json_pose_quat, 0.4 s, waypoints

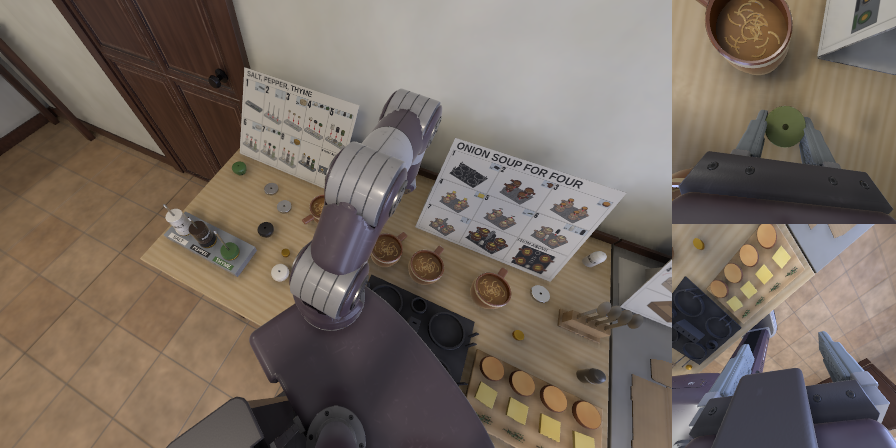R 240 -332 1173, 0 -1 -100, 0 -100 1, 94. L 345 425 904, -19 37 -91, 88 47 0, 45. Base. Head 55 60. Camera -20 55 1690, 29 41 -87, 82 -57 0
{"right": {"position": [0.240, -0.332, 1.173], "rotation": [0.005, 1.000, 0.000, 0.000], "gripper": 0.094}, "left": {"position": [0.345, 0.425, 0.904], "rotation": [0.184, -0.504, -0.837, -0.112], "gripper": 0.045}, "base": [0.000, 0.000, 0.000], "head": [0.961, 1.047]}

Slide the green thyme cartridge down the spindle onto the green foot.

{"left": {"position": [0.345, 0.426, 0.946], "rotation": [0.183, -0.504, -0.837, -0.112], "gripper": 0.033}, "base": [0.000, 0.000, -0.001], "head": [0.959, 1.046]}
